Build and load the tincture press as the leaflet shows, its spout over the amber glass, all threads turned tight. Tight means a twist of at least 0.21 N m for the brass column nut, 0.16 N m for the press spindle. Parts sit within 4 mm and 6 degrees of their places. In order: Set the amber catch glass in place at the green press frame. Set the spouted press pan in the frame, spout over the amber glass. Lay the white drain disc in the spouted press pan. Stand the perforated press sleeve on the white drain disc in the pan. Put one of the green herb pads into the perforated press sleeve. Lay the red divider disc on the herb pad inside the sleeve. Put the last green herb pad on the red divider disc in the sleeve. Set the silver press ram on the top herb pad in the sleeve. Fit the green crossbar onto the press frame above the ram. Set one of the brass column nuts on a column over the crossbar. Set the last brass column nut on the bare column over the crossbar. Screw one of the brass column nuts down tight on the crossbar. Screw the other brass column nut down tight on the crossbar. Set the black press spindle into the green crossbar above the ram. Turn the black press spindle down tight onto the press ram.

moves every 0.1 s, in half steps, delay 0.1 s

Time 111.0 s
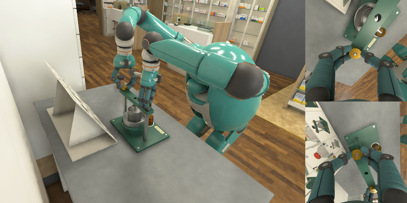C531 R477595438500600500596500526019t500482644i512518646m488518646e483529513 L504596403500600500544500590019t500518645i512482646m488482646e561544356

L498498502502514500500
hold
hold
L498498502500528500500t500474487m500520491
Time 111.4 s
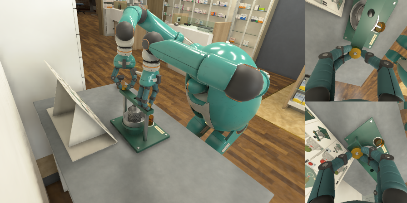C531 R477595437500600500600500509018t500482644i512519646m488516645e484528512 L504596403500600500556499583019t500518645i512482646m488482646e561545356

R499500504500502500500 L498498502500556500500e498504500
L497498504500568502500
L497498508500564502500t500475488i500522491m500517493
Ri500477491m500484494 L497498508500542500500
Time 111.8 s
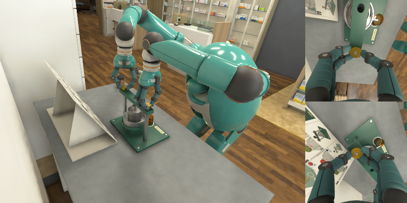C531 R477595437500600500600500509018t500482644i512519646m488516645e484528512 L504596403500600500578500562018t500518645i512481647m488486645e561546356

L497498508
hold
hold
L497498506502498500500t500487495i500512496m500508497
